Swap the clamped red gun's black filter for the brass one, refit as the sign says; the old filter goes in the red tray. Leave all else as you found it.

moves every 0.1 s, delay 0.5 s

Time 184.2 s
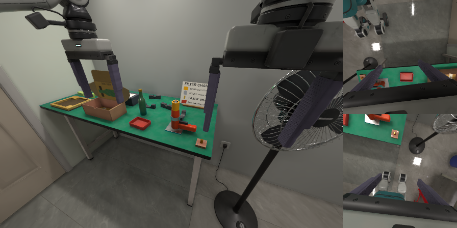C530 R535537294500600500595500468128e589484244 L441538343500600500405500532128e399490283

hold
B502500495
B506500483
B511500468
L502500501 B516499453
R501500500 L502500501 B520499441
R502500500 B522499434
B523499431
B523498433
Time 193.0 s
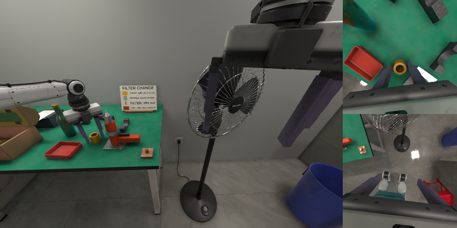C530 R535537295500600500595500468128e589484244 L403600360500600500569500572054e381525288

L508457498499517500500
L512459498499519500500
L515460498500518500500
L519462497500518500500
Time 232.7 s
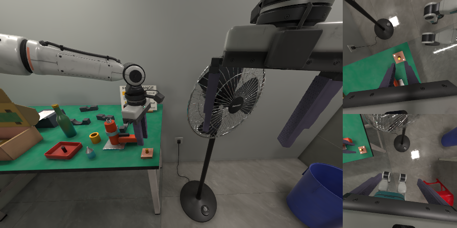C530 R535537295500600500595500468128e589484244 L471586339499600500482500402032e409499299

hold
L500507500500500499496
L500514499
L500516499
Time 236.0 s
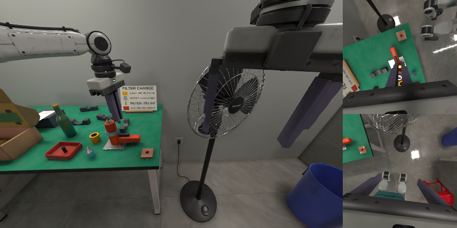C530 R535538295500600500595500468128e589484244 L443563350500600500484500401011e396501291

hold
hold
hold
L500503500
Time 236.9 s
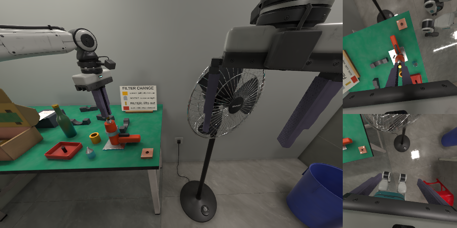C530 R535538295500600500595500468128e589484244 L431562355500600500484500401011e394503290

L500505500
hold
hold
L499502500500500500519
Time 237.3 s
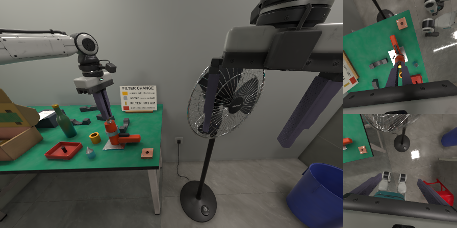C530 R535538295500600500595500468128e589484244 L431565355500600500484500401011e393504290

hold
hold
hold
L500498500500499500500
L500488500500497500500
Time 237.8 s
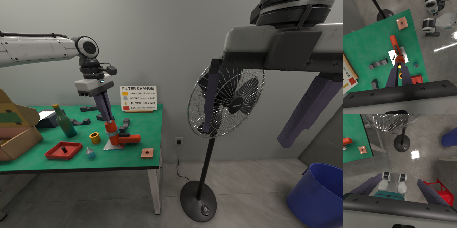C530 R535538295500600500595500468128e589484244 L431566355500600500484500401011e392504290

L498478498500494500516e502496498
L487482487500492500500
L475494476500492500500
L470509471500493500500
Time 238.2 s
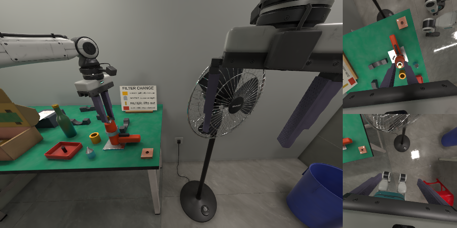C530 R535538295500600500595500468128e589484244 L431567355500600500484500401030e392504290

L471521472499493500500
L475531475499492500500
L480536479499492500500
L485537485499493500500
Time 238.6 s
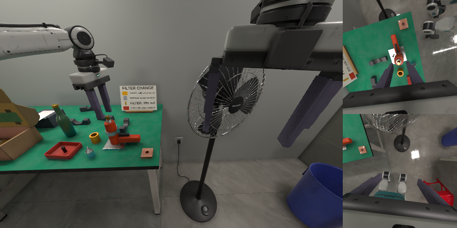C530 R535537295500600500595500468128e589484244 L428560352500600500492500400046e391503288

L490536491500493501500
L495531496500492501500
L499524498499493500500
L500513499499496500500
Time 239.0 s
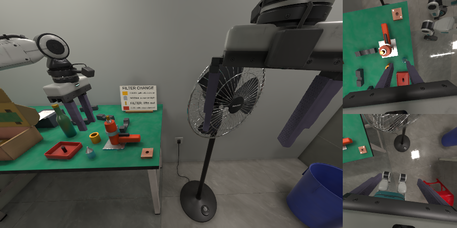C530 R535537295500600500595500468128e589484244 L416568341500600500504500400046e377515278

L500504500
hold
hold
L500510500500500500496
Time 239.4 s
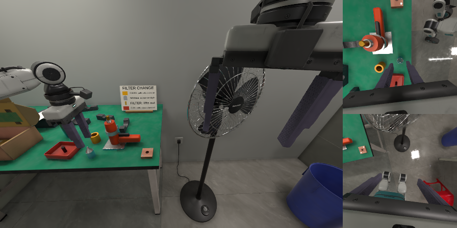C530 R535537295500600500595500468128e589484244 L411585336500600500517500401046e371530274

L500521500
L500528500
L500528500
L500524500
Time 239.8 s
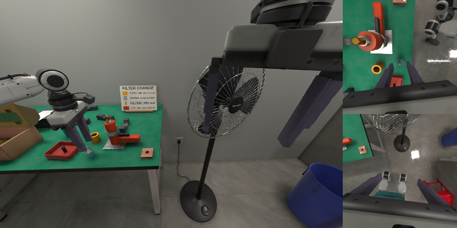C530 R535537295500600500595500468128e589484244 L411587336500600500519500402046e371530274

L500517500
L500509500
hold
hold
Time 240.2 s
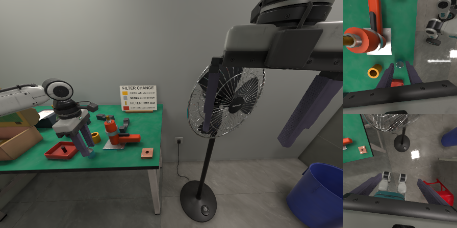C530 R535537295500600500595500468128e589484244 L411598336500600499519499402042e370533274

L500499500501500500460
L500499500501500500460
L500500500500500500460
hold
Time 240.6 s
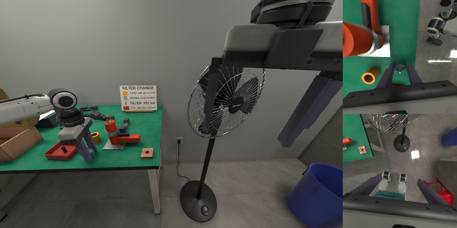C530 R535537295500600500595500468128e589484244 L411603336500600499519499402042e370534273

L500500500500500500490
L500500500500500500490
L500500500500500500490
hold
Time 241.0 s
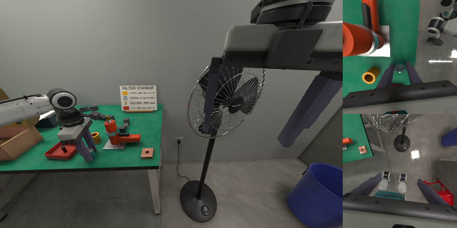C530 R535537295500600500595500468128e589484244 L411602336500600500519500402031e370535273

hold
hold
hold
L500487500
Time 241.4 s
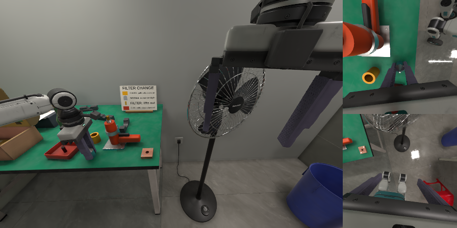C530 R535537295500600500595500468128e589484244 L411602336500600500519500402027e370535273

L500473500500499500500
L502461502500496500500e503485503
L504454503499492500500e506477506
L506452506499488500500
L509453509500487500500
L514455513500486500500
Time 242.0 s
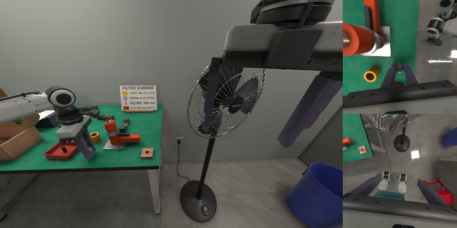C530 R535537295500600500595500468128e589484244 L411597336500600500520500402027e370534273

L517457517500486500500
L521462521500486500500
L524467524500486500500
L526477526501486500500
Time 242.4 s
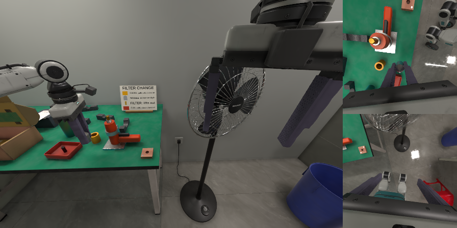C530 R535537295500600500595500468128e589484244 L413579338500600500533500405027e372525275

L525488525501487500500
L517503517501490500500
L508513508501494500500
L502511502
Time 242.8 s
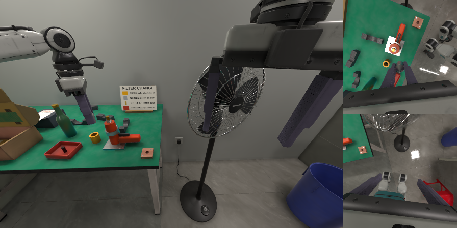C530 R535537295500600500595500468128e589484244 L422561346500600499552499415027e383507281

hold
hold
hold
L500505500
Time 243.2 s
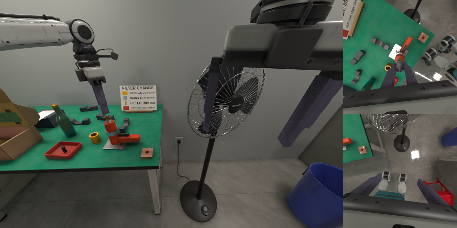C530 R535537295500600500595500468128e589484244 L431559355499600500566500425027e396499289

L500510500
L499513500
L499512500
L500509500e496506502
L500507500
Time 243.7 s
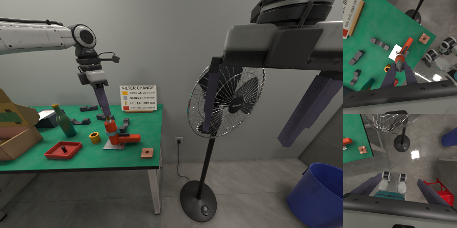C530 R535537295500600500595500468128e589484244 L431560355500600500567500425027e395499289

L500506500
L500506500
hold
hold
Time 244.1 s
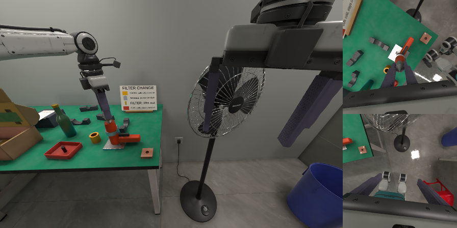C530 R535537295500600500595500468128e589484244 L431565355500600500567500425027e394501289

hold
L500502500500511500500
L500502500500524500500
L500502500500538500500
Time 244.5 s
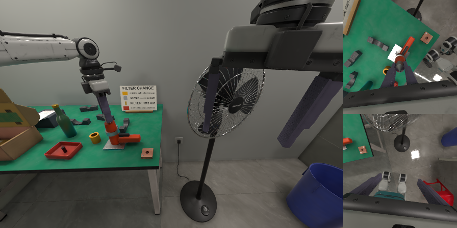C530 R535538295500600500595500468128e589484244 L431568355500600500567500425027e393503290

L500502500500550500500
L500502500500555500500
L500502500500556500500
L500502500500556500500
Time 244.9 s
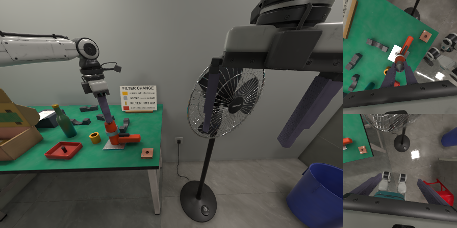C530 R535538295500600500595500468128e589484244 L431568355500600500558500418027e393503290

L500502500500556500500e497509503
L500502500500556500500
L500502500500556500500
L500502500500556500500
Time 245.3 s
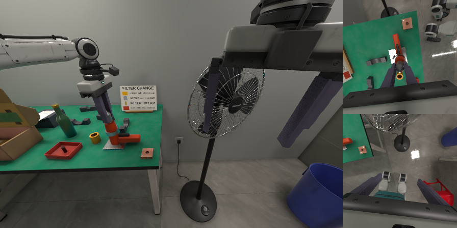C530 R535537295500600500595500468128e589484244 L431568355500600500478500402027e392506291

L500502501500556500500
L500502501500556500500e498508503
L500502501500556500500
L500502500500556500500
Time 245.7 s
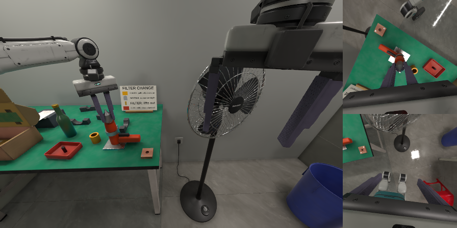C530 R535537295500600500595500468128e589484244 L431568355500600500413500451027e391509292

L500502500500556500500
L500502501500556500500
L500502501500556500500
L500502501500556500500
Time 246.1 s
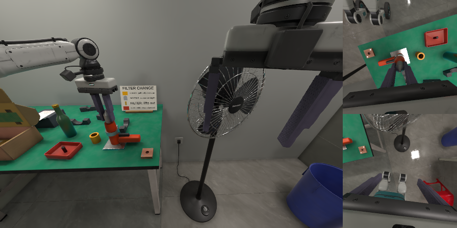C530 R535537295500600500595500468128e589484244 L431568355500600500402500521027e390510292

L500502500500556500500
L500502500500556500500
L500502500500556500500
L500502501500556500500
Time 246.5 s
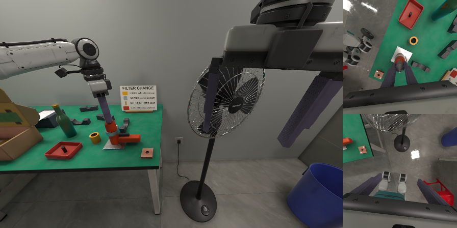C530 R535537295500600500595500468128e589484244 L431568355500600500450500587027e390512293

L500502501500556500500e500499499
L500502501500556500500
L500502500500556500500
L500502500500556500500
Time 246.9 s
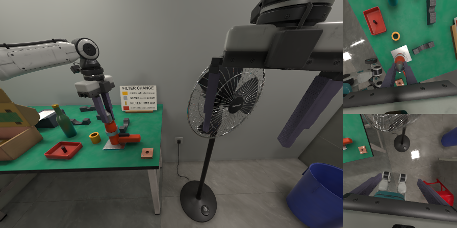C530 R535537295500600500595500468128e589484244 L431568355500600500541500591027e390513293

L500502500500554500500
L500502500500544500500
L500502501500531500500
L500502501500517500500
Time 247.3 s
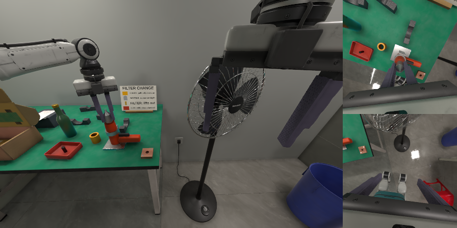C530 R535537295500600500595500468128e589484244 L431568355500600500595500531027e390513293

hold
hold
L500502500500499500511
L500502500500496500500
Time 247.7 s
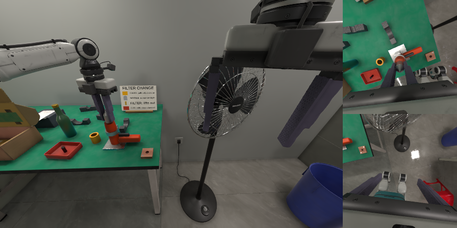C530 R535537295500600500595500468128e589484244 L431568355500600500595500468027e389514294

L500502500500489500500
L500501501500479500500
L500499500500464500500
L501499500500451500500
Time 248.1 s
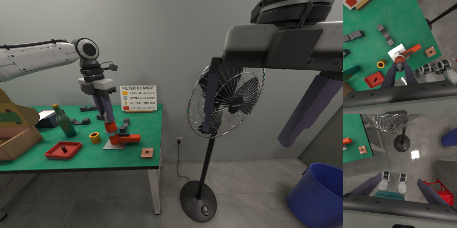C530 R535537295500600500595500468128e589484244 L431568355500600500593500464027e389514294

L501500500500446500500
L500500500500445500500e500498499
L499500500500445500500
L500500500500445500500
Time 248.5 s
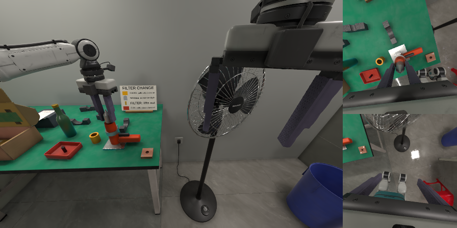C530 R535537295500600500595500468128e589484244 L431568355500600500600500496038e390513293

L500499500500445500500
L500500500500445500500
L500500500500444500500
L500500500500444500500e501497499
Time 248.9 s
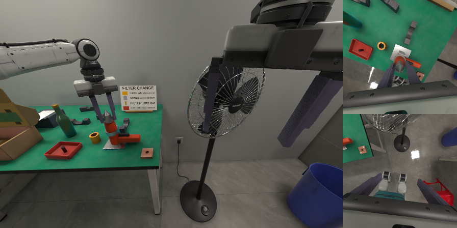C530 R535537295500600500595500468128e589484244 L431568355500600500578500563038e390512293

L500499500500445500500
L500500500500445500500
L500500500500445500500
L500500500500445500500
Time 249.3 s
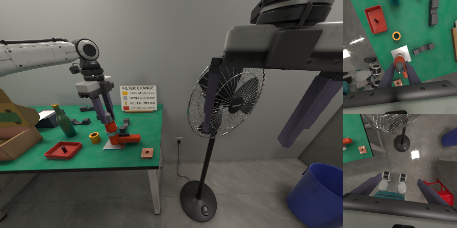C530 R535537295500600500595500468128e589484244 L431568355500600500506500600038e390510292

L500500500500445500500
L500500500500445500500e502496499
L500500500500445500500
L500500500500445500500
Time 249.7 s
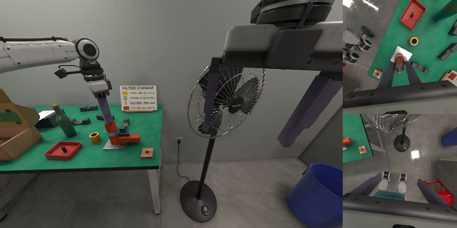C530 R535537295500600500595500468128e589484244 L431568355500600500423500563038e391507291

L500499500500445500500
L500499500500445499500
L500500500500445499500
L500500500500445500500
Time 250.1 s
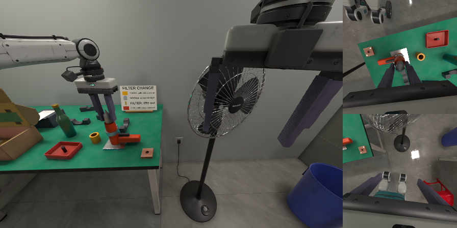C530 R535537295500600500595500468128e589484244 L431568355500600500401500486038e393504290

L500500500500445500500
L500500500500444500500
L500500499500444500500
L500500500500447500500
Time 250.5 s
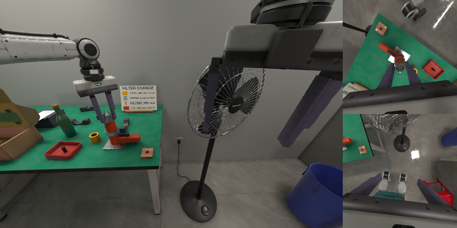C530 R535537295500600500595500468128e589484244 L431568355500600500436500423038e394501289

L500500500500459500500
L500500500500472500462
L500500500500484500500
L500500500500493500500
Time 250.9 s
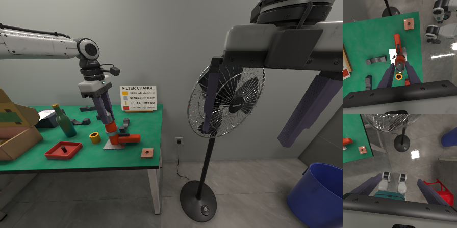C530 R535537295500600500595500468128e589484244 L431568355500600500514500401038e397497288

hold
hold
L500500500500500500500
hold
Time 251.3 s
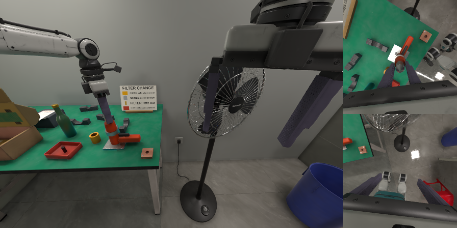C530 R535537295500600500595500468128e589484244 L431568355500600500564500423038e399493287

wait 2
L500500500500511500500
L500500500500524500500
L500500500500539500500
L500500500500550500500
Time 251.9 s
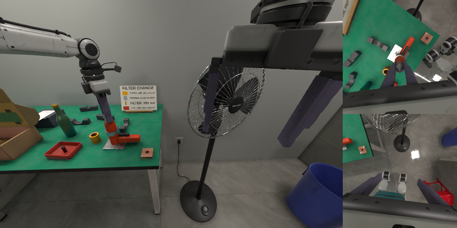C530 R535537295500600500595500468128e589484244 L431568355500600500567500426027e400493287

L500500500500554500500
L500500500500555500500
L500500500500555500500
L500500501500555500500
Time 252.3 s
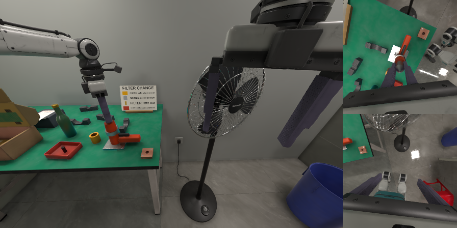C530 R535537295500600500595500468128e589484244 L431568355500600500538500407027e398495288

L500500501500555500500
L500500501500555500500
L500500501500555500500
L500500501500555500500
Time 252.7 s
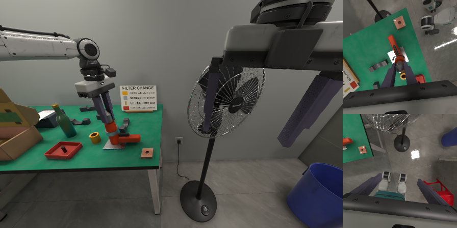C530 R535537295500600500595500468128e589484244 L431568355500600500458500409027e395500289

L500500501500555500500
L500500501500555500500
L500500501500555500500
L500500501500555500500
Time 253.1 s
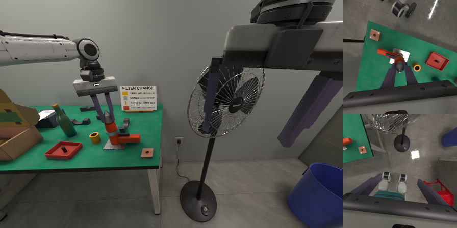C530 R535537295500600500595500468128e589484244 L431568355500600500408500460027e393502290

L500500501500556500500e497509503
L500500501500556500500
L501500501500555500500
L501500501500555500500
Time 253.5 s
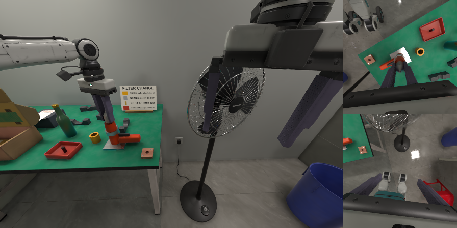C530 R535537295500600500595500468128e589484244 L431568355500600500409500541027e392505291

L501500501500555500500
L501500501500555500500
L501500501500555500500
L501500501500555500500
